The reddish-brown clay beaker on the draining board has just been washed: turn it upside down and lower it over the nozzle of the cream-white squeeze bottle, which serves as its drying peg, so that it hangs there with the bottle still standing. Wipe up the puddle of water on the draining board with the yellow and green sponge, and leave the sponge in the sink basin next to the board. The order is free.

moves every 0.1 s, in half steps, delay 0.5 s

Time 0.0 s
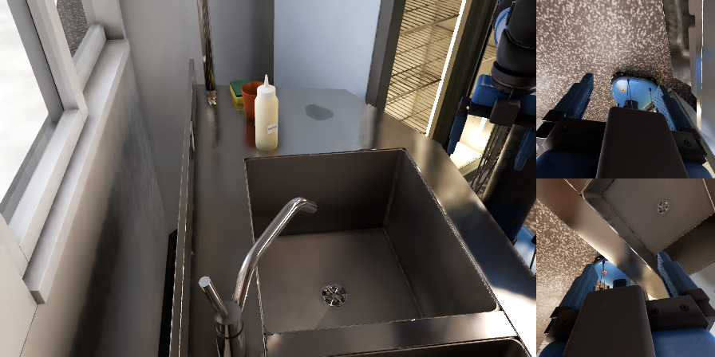C540 R590616399500600500410500543094e623581467 L687614352500600500410500543094e720580420

hold
R498500503499502502500
R494500508496506502500
R484504518492514501500
R474506526486520505500
R461508536479530505500
R453508547473538503500
R447510555468544499500
R442510559466546495500 L500498503
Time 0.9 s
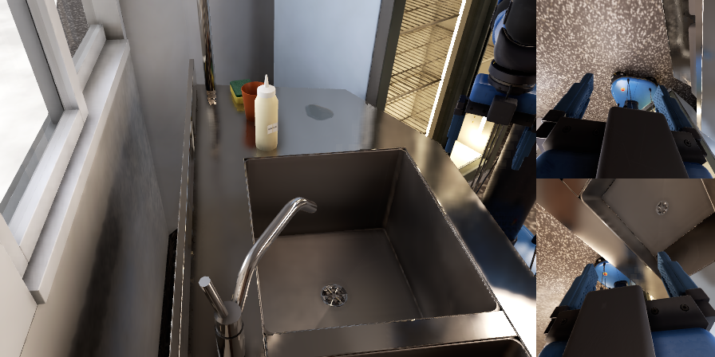C540 R589616400499600498411500546094e623582468 L687614352500600500410500543094e720580420

R441510561465546490500
R442508559463546486500
R443506560465546484500
R445506561465544480500
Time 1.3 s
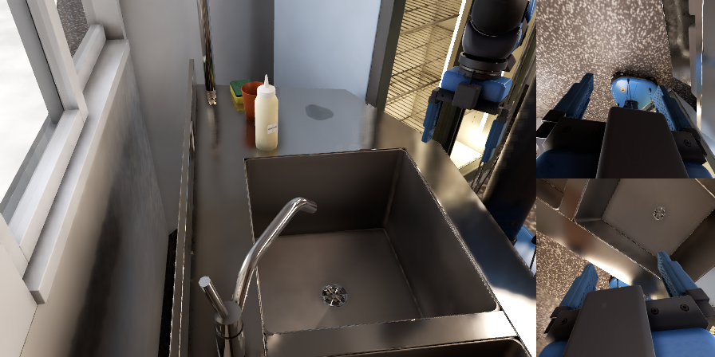C540 R580618408494598481426508566094e622592479 L687614352500600500410500543094e720580420

R447504563467542478500
R447502563468542476500
R447500565467544474500
R447500565468544472500
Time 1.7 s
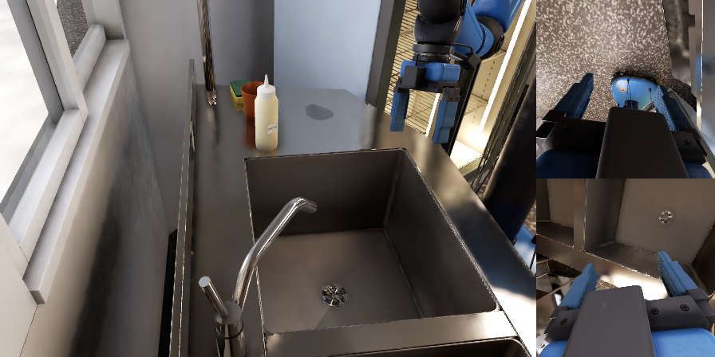C540 R567620422491590458455534583094e620603496 L687614352500600500410500543094e720580420

R449500567470544473500
R450498568471544472500
R451496571471544472500
R451498571471544472500
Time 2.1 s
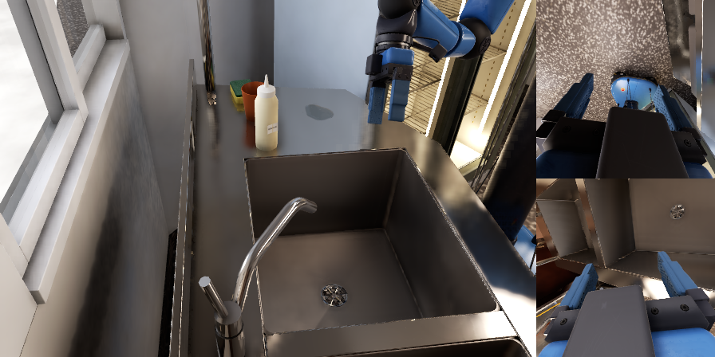C540 R555620436489579439492560579094e621609510 L687614352500600500410500543094e720580420

R452498572472546474500
R452496572472546474500
R454496573472546474500
R454496573472546474500
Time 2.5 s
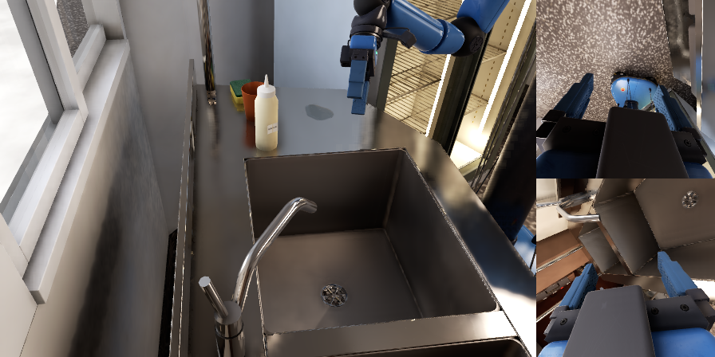C540 R543620451482566427531574559094e622612520 L687614352500600500410500543094e720580420

R456496574471546476500
R454496576469546478500
R456496577468546479500
R456494577468546479500
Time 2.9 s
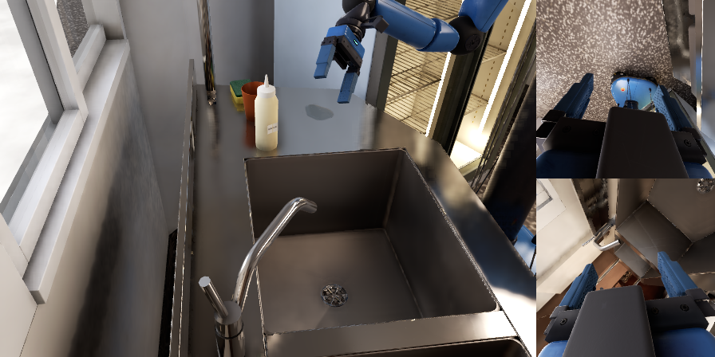C540 R532619467468554422562574526094e625614527 L687614352500600500410500543094e720580420

R455494579465546480500
R457496580464544481500
R457496580463544483500
R457496580463544486500
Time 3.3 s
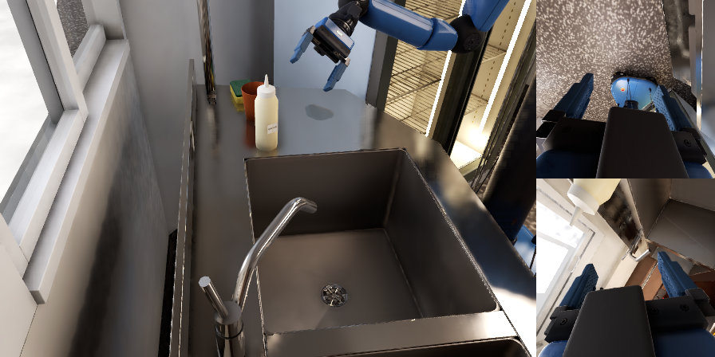C540 R522619483450544425577562485094e628615532 L687614352500600500410500543094e720580420

R461496578462544487500
R462496576464542488500
R468496568467536491500
R474496553474528496500
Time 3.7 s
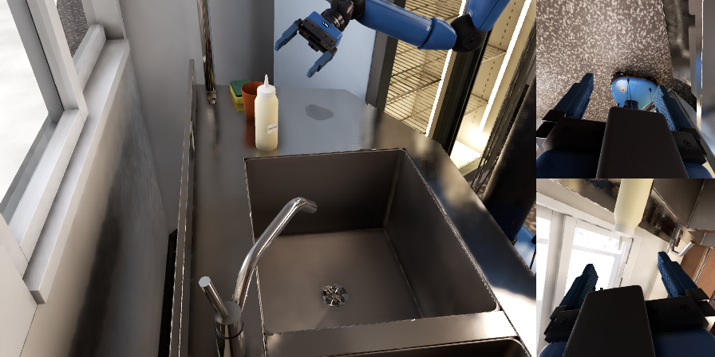C540 R512618501432534435573540444094e630616535 L687614352500600500410500543094e720580420

R482498539482520497500
R488496526488512499500
R493498512493506500500
R498500503
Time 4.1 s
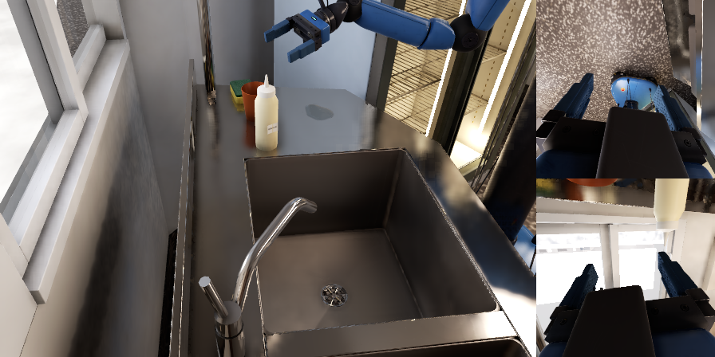C540 R504617518416525451553513416094e631616537 L687614352500600500410500543094e720580420

hold
hold
R502500501 L500500500
R502508501e500510500 L500508500e500508500
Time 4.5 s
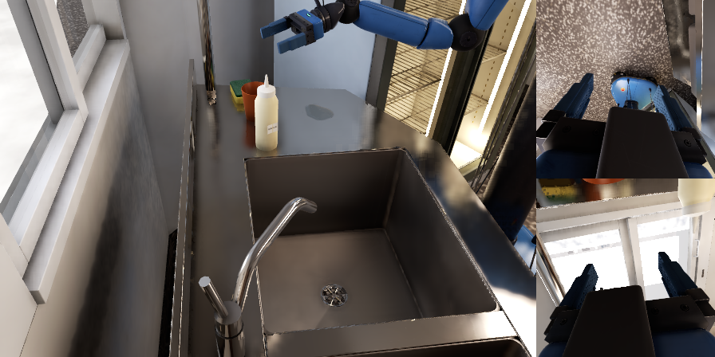C540 R500616526411521459542501409094e630616538 L687614352500600500410500543094e720580420

R500522500e500524500 L500522500e500524500
R500538500e500538500 L500536500e500538500
R500548500e501542498 L500548500e502544501
R500550500e503542500 L500550500e502544501
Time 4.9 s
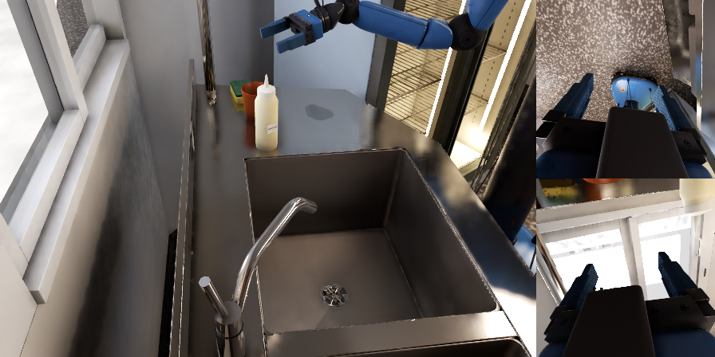C540 R500617526411521460541500409094e630616538 L687614352500600500410500543094e720580420

R500546500e500540500 L500546500e502542501
R500540500e500540500 L502540501e500540500
R500538500e500540500 L502538501e500540500
R500538500e500540500 L502538501e500540500
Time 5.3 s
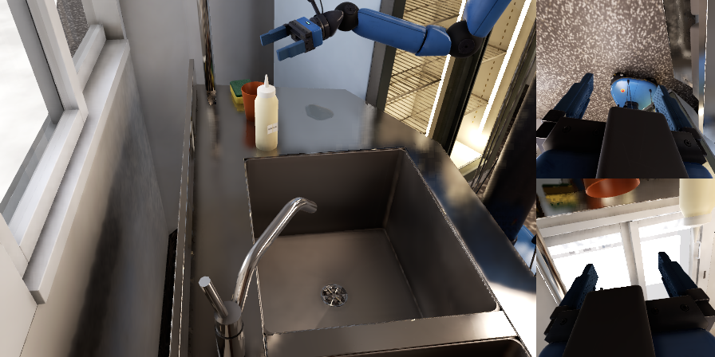C540 R500623526411521460541500409094e630620538 L687620352500600500410500543094e720585420

R500538500e500540500 L500538500e500540500
R500538500e500540500 L500540500e500540500
R502532501e500540500 L500532500e498538499
R502518501e500534500 L500518500e500530497
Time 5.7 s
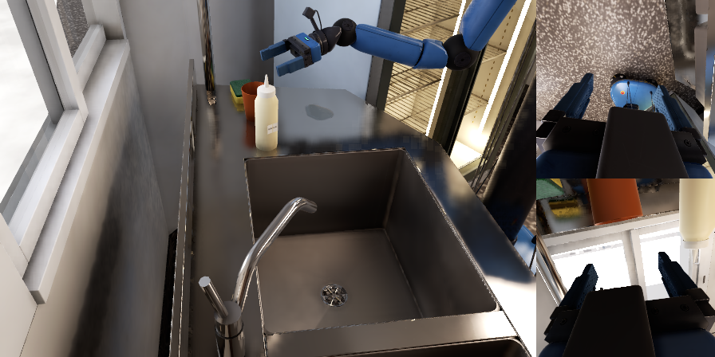C540 R500633526411521460541500409094e631630538 L687630352500600500410500543094e720594421

hold
hold
hold
hold
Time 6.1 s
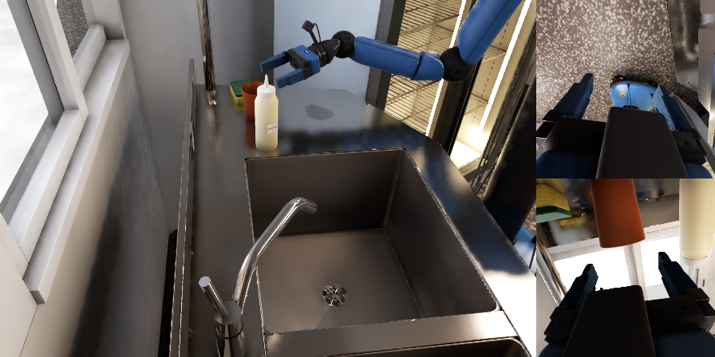C540 R500642526411521460541500409094e631639538 L687639352500600500410500543094e720603421

R500502500
R498504499
R494510498
R486520495
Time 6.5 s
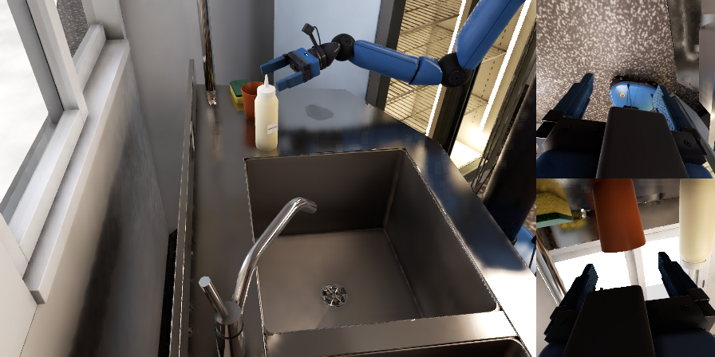C540 R500643526411521460541500409094e630643538 L687640352500600500410500543094e720607420

R478532493
R470540490
R465542487
R463538486
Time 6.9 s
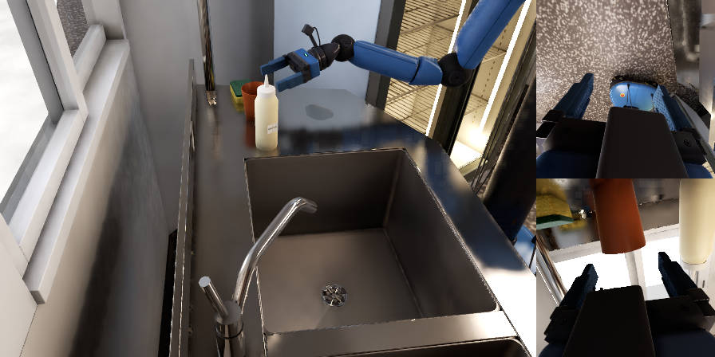C540 R500644526411521460541500409094e630643538 L687641352500600500410500543094e720607420

R465530487
R471522489
R477514491
R481508491500502500460 L502500501
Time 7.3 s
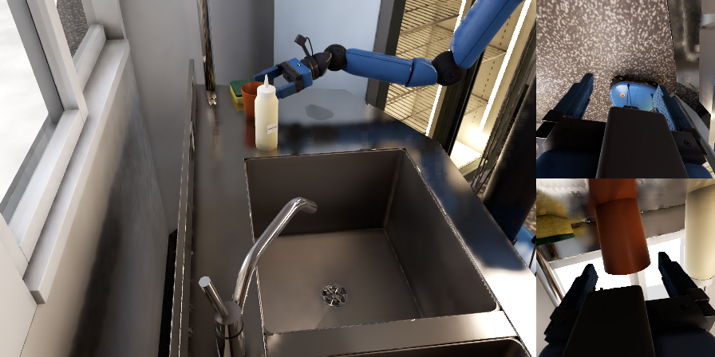C540 R494651524411520460541500409094e626642538 L687640352500600500410500543094e720607420

R489504495500500500460
R494502498500500500460
hold
R500500500500500500460
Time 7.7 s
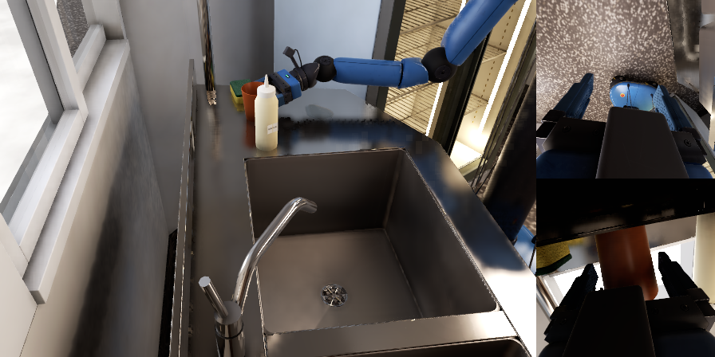C540 R487658521411521460541500409094e619639538 L687641352500600500410500543094e720607420

R500498500500500500490
R500498500500500500490
R500498500500500500490
hold
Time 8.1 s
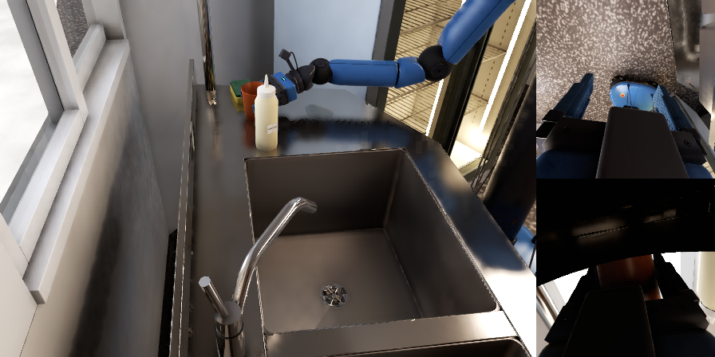C540 R484659520411521460541500409076e616637537 L687641352500600500410500543094e720607420

hold
hold
hold
hold
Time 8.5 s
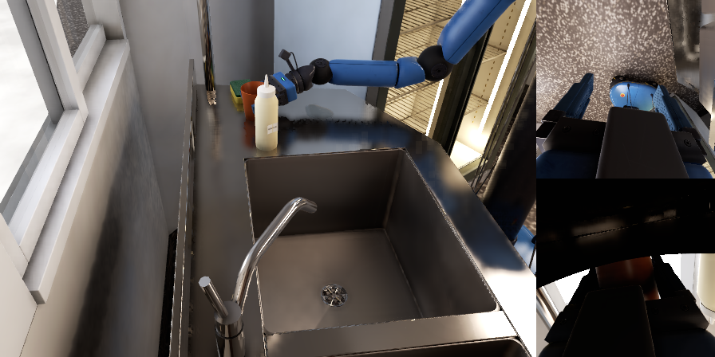C540 R484659520411521460541500409076e616637537 L687641352500600500410500543094e720607420

hold
hold
R502496501
hold
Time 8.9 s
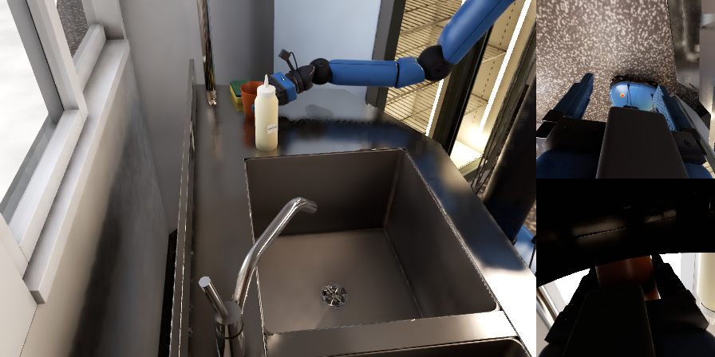C540 R484659520411521460541500409076e616637537 L687641352500600500410500543094e720607420

hold
hold
R501492498
R500482500
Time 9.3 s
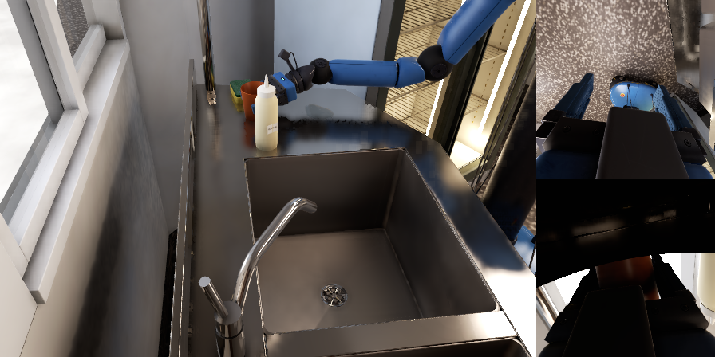C540 R484659520411521460541500409076e616637537 L687641352500600500410500543094e720607420

R502468501
R502454501504500501500
R501442498515500506500
R501436496526502512500
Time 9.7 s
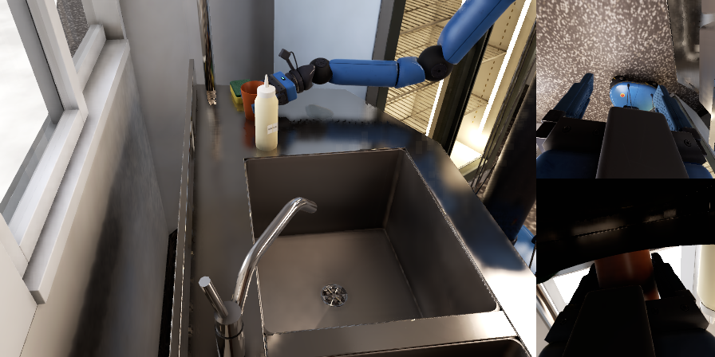C540 R484658520411521460541500409076e616637537 L687641352500600500410500543094e720607420

R501440496541502515500
R501448496551502518500
R502454494556502519500
R502460494559502518500
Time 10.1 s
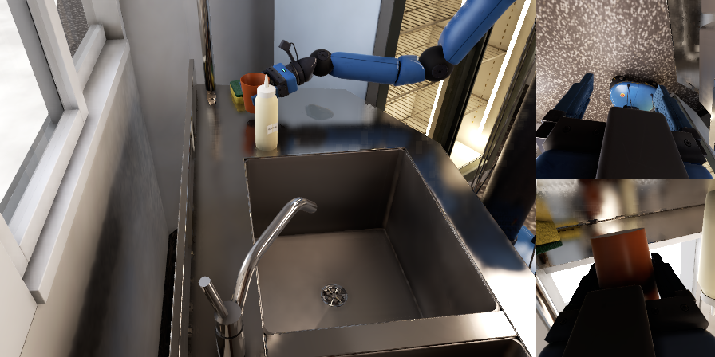C540 R484650520411521461541503409076e616638537 L687641352500600500410500543094e720607420

R502462494559502518500
R502464494558502515500
R501466491558502513500
R501466491558504513500
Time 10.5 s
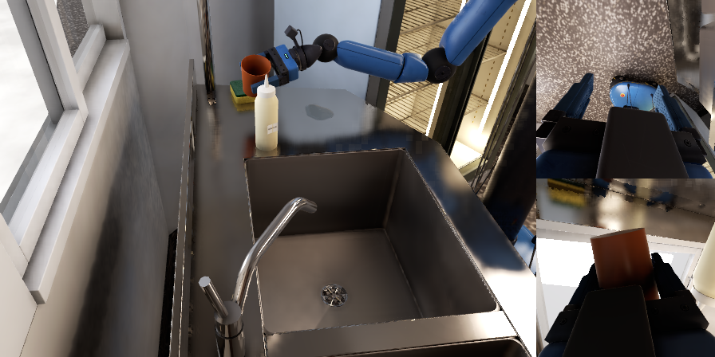C540 R484638519407522469537538415076e617638536 L687641352500600500410500543094e720607420

R504468488559504514500
R505468486559506514500
R506468485558506513500
R506468482559506511500
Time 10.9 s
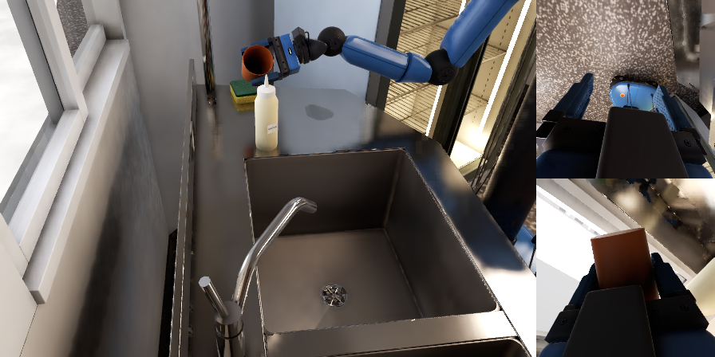C540 R485630517404522481529575441076e618638533 L687641352500600500410500543094e720607420

R507468480559506511500
R510468480559508511500
R510468480559508511500
R509468477560506509500
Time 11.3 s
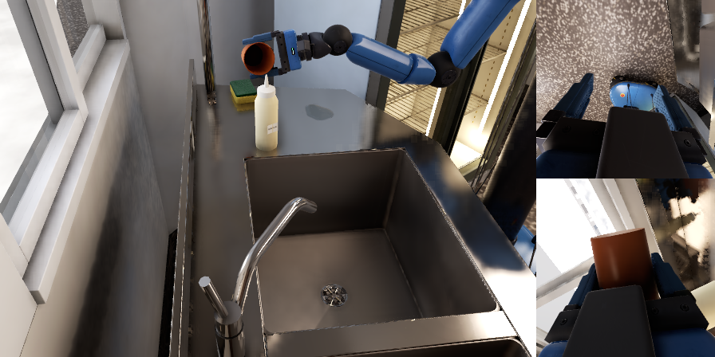C540 R485624514402518494519596480076e618638529 L687641352500600500410500543094e720607420

R509472474558506508500
R509474474558506508500
R508476471560506507500
R508478469560508507500
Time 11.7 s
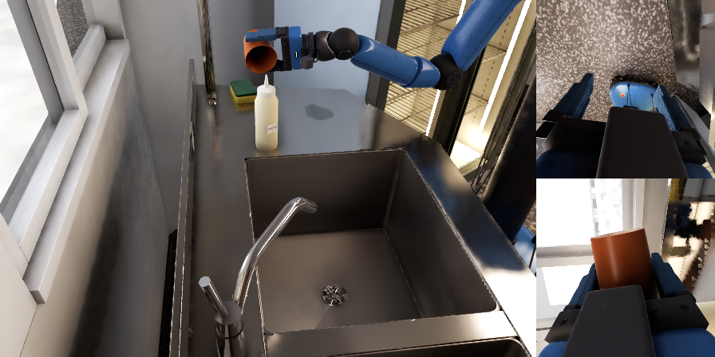C540 R487617510401510505511597524076e618638526 L687641352500600500410500543094e720607420

R508482466560508507500
R509482464559506504500
R509484464559506504500
R507484463558506505500
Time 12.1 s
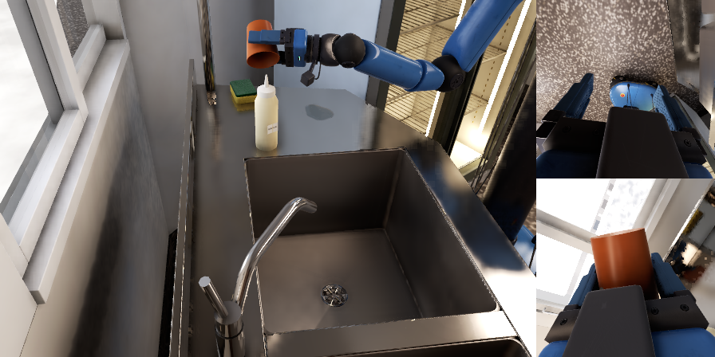C540 R489611504401499512507576564076e618638522 L687641352500600500410500543094e720607420

R505486466551506505500
R504488471541506505500
R504494481528504503500
R504496488517502500500
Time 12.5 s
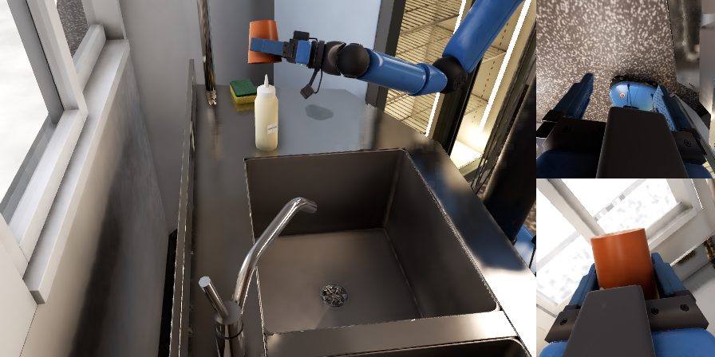C540 R490607496402489515509540591076e618637519 L687641352500600500410500543094e720607420

R501498496509502501500
hold
hold
hold
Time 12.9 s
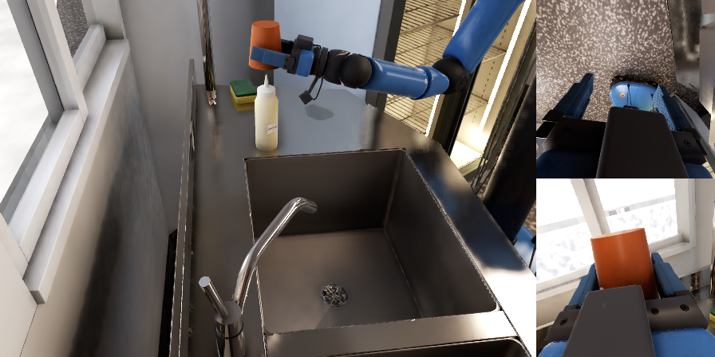C540 R491605489403480514513506599076e618636516 L687641352500600500410500543094e720607420

R502504501
R502512501
R503526500
R503540500
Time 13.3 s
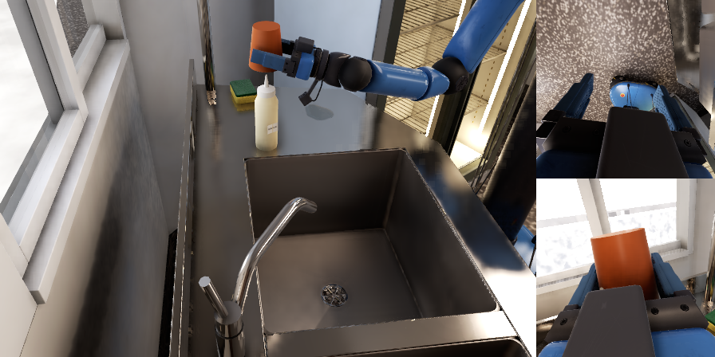C540 R492605488403479514514500599076e618636515 L687641352500600500410500543094e720607420

R502554501
R500560500
R500560500
R500554500
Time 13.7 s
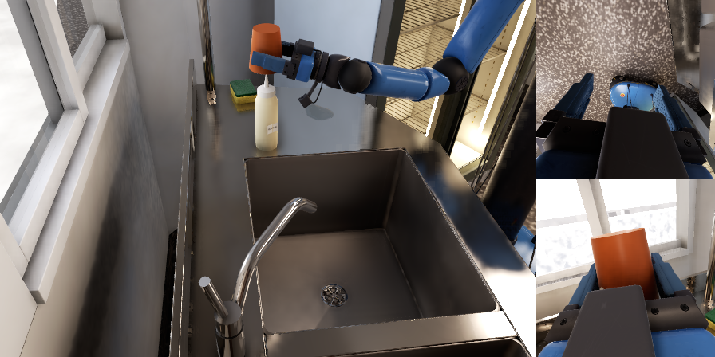C540 R492607488403479514514500599076e618636515 L687641352500600500410500543094e720607420

R502546501
R502538501
R502530501
R500522500500500500519
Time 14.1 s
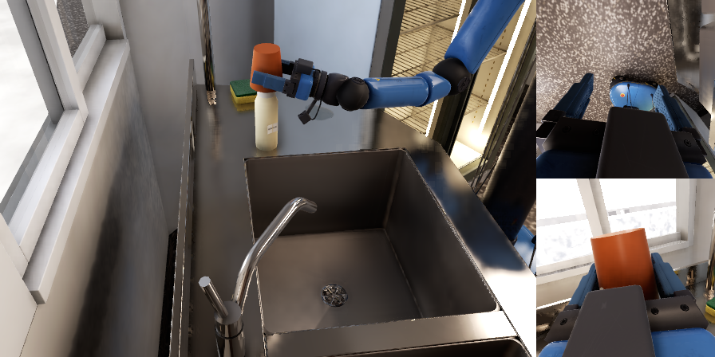C540 R492619488403479514514500599076e620637516 L687641352500600500410500543094e720607420

R500514500
R499508502
hold
R502500501
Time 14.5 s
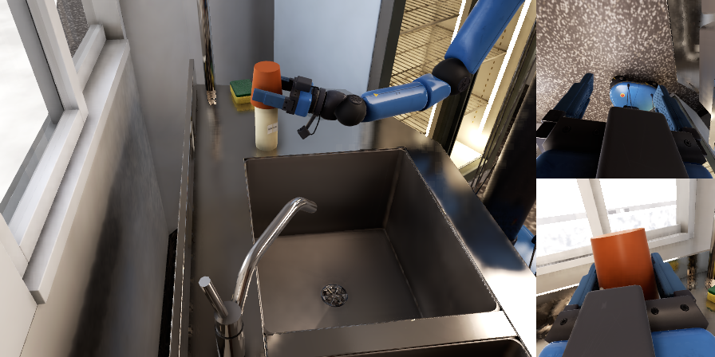C540 R492630488403479514514500599076e620637516 L687641352500600500410500543094e720607420

hold
hold
hold
hold
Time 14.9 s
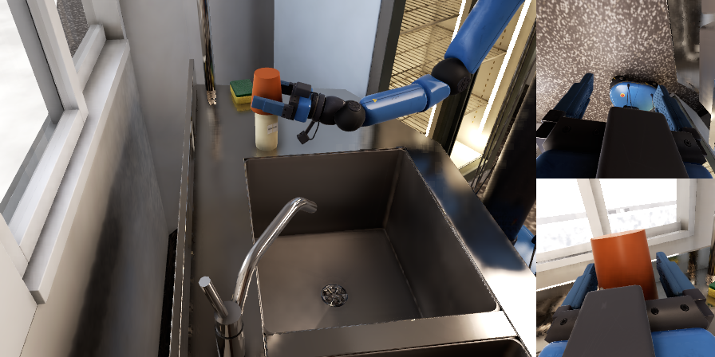C540 R492633488403479514514500599094e619637516 L687641352500600500410500543094e720607420

R510500500
R521500498
R538500496
R556498494
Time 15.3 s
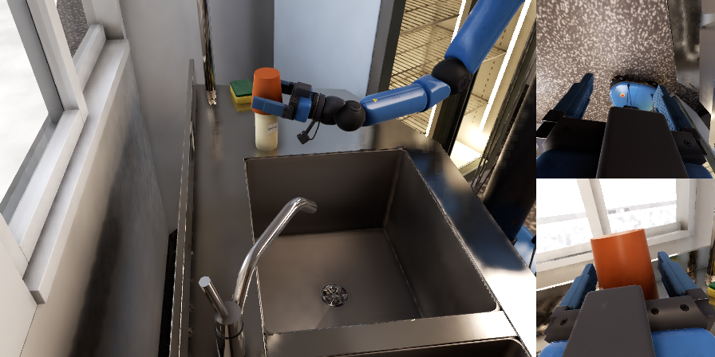C540 R492633488403479514514500599094e620637516 L687641352500600500410500543094e720607420

R572498500500502497500
R575502510496506495500
R564508527494510491500
R550512547491514489500
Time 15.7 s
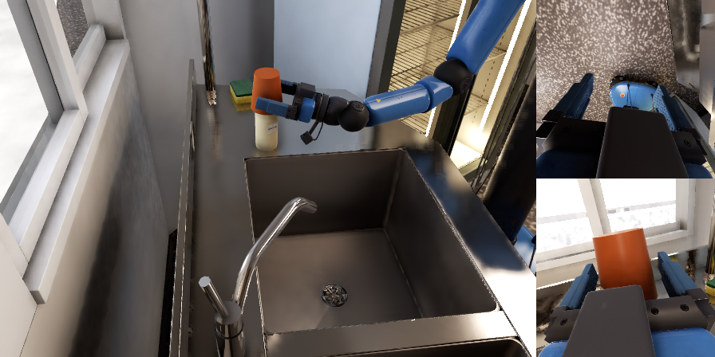C540 R495633488403479514514500599094e621638517 L687641352500600500410500543094e720607420

R533520566487518483500
R519526579484524478500
R499526586483528475500
R481528587482530474479
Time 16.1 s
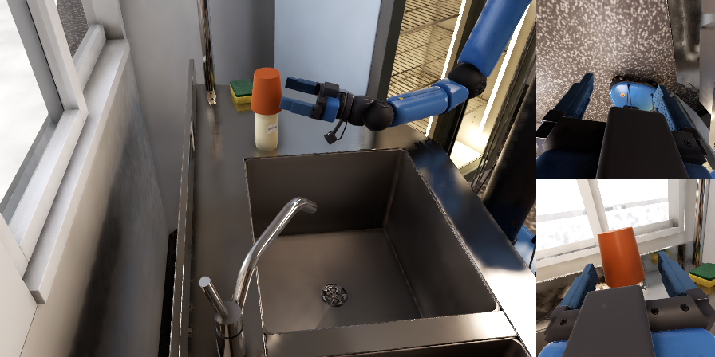C540 R510633489403482517517501599094e633643521 L687641352500600500410500543094e720607420

R459526586481534471500
R444526583482534470460
R436522577484530468460
R436522574482528467460
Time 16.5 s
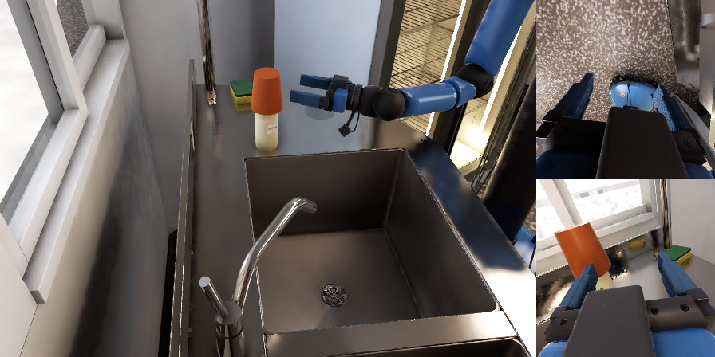C540 R517638504405499532532508594094e641645525 L687641352500600500410500543094e720607420

R434520573481528469460
R435518572481526469460
R440516568480524470500
R446514560480520473500
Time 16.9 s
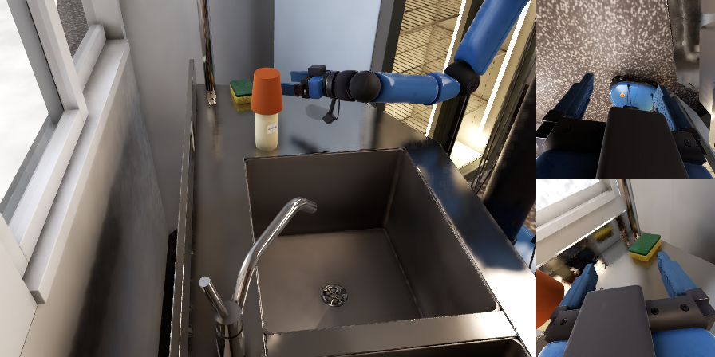C540 R507644522418524553556510582092e630642523 L687641352500600500410500543094e720607420

R455512549484516478500
R466508537485512484500
R479506525488508489500
R487502515495504494500
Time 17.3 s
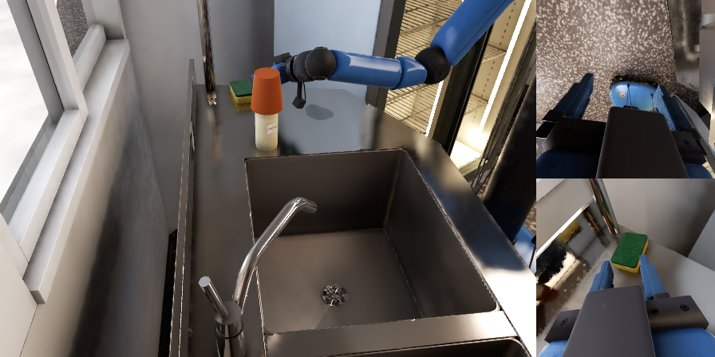C540 R492648538439549562573505568036e607631521 L687641352500600500410500543094e720607420

R495500506
R499498502
hold
hold
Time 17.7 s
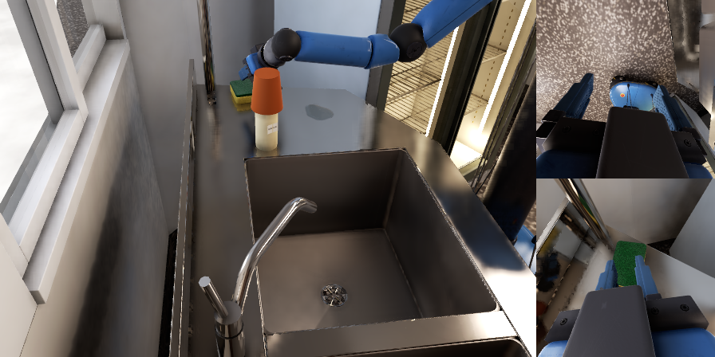C540 R483651549455565561581501558030e589617524 L687641352500600500410500543094e720607420

hold
hold
R498500499
hold
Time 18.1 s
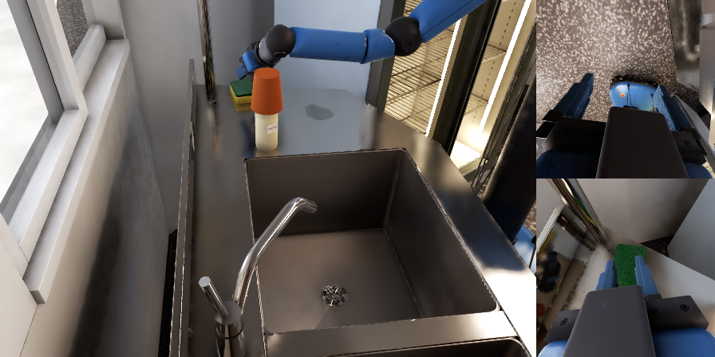C540 R482651550457567561582500557030e586613525 L687641352500600500410500543094e720607420

R500500500
hold
hold
R496504505498500499500
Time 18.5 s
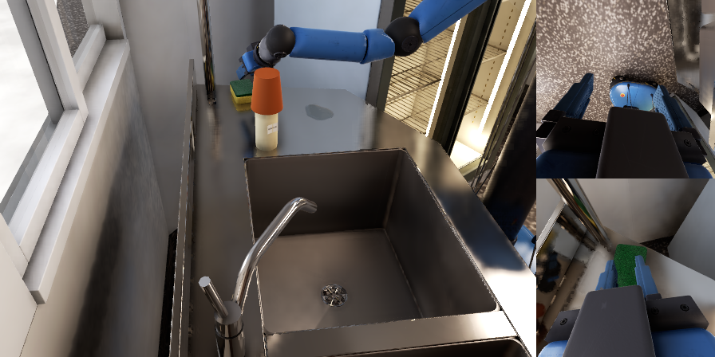C540 R482651550457567561582500557030e586613525 L687641352500600500410500543094e720607420

R493512510
R492524514
R490534517
R491534513
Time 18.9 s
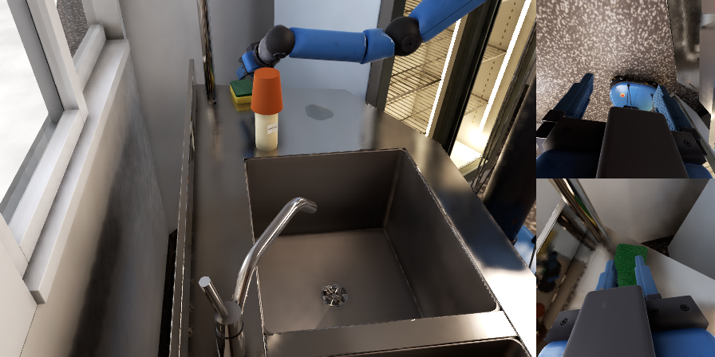C540 R481652550457567561582500558030e586613525 L687641352500600500410500543094e720607420

R495530506
R498522503
R502512501
R508508499498500499500
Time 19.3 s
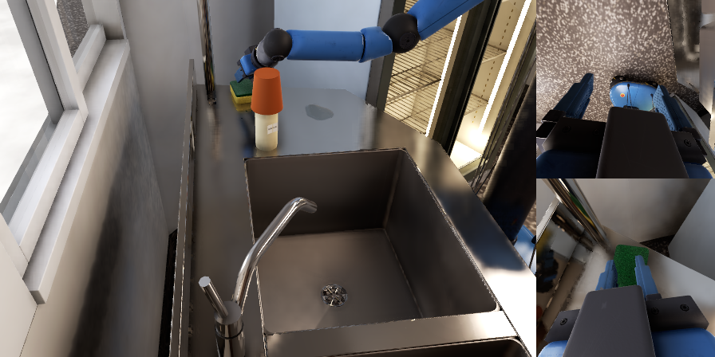C540 R480656552458567561582500557030e584611526 L687641352500600500410500543094e720607420

R514506495
R524506491
R539504484
R551504478498500499500
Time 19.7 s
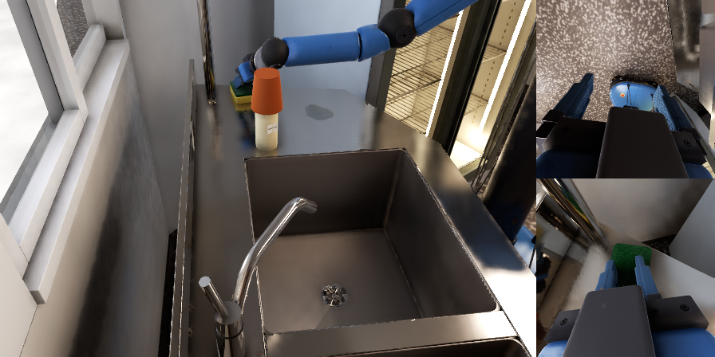C540 R478661554458567561582500557030e582608526 L687641352500600500410500543094e720607420

R561504475
R567504472
R570504472498500496500
R569504474
